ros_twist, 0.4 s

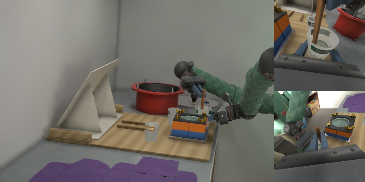R 612 -446 157, -18 91 -37, 98 20 0, 11. L 602 -449 50, 82 -47 -32, -50 -87 0, 67. Base. Camera 1299 1447 576, -20 -96 -21, -98 19 7

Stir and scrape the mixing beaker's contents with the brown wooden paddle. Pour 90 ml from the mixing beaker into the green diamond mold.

right_twist: {linear: {x: -0.066, y: -0.107, z: 0.001}, angular: {x: 0.00, y: 0.00, z: 0.00}}
right_gripper: {position: 0.000}
left_twist: {linear: {x: -0.004, y: 0.000, z: 0.002}, angular: {x: 0.00, y: 0.00, z: 0.00}}
left_gripper: {position: 0.064}
cmd_vel: {linear: {x: -0.001, y: 0.000}, angular: {z: 0.001}}
